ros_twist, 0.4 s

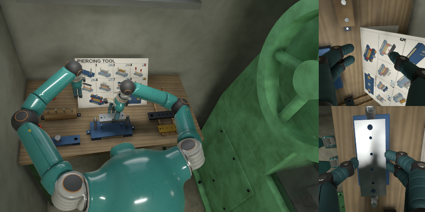R 432 -32 143, 4 27 -96, 99 -15 0, 42, tips 0 -30 145, 12 29 147, -12 29 147. L 610 102 210, 34 -9 -94, 91 -22 35, 61, tips 0 40 146, 12 -39 147, -12 -39 147. Base. Camera -297 208 1216, 52 -37 -77, -38 -91 18

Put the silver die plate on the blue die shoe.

right_twist: {linear: {x: -0.001, y: 0.002, z: -0.107}, angular: {x: 0.00, y: 0.00, z: 0.00}}
right_gripper: {position: 0.027}
right_thumb: {thumb_x: 0.000, thumb_y: 0.000, thumb_z: 0.000}
right_index: {index_x: 0.000, index_y: 0.000, index_z: 0.000}
right_middle: {middle_x: 0.000, middle_y: 0.000, middle_z: 0.000}
left_twist: {linear: {x: 0.000, y: 0.000, z: 0.000}, angular: {x: 0.00, y: 0.00, z: 0.00}}
left_gripper: {position: 0.062}
left_thumb: {thumb_x: 0.000, thumb_y: 0.000, thumb_z: 0.000}
left_index: {index_x: 0.000, index_y: 0.000, index_z: 0.000}
left_middle: {middle_x: 0.000, middle_y: 0.000, middle_z: 0.000}
cmd_vel: {linear: {x: 0.000, y: 0.000}, angular: {z: 0.000}}
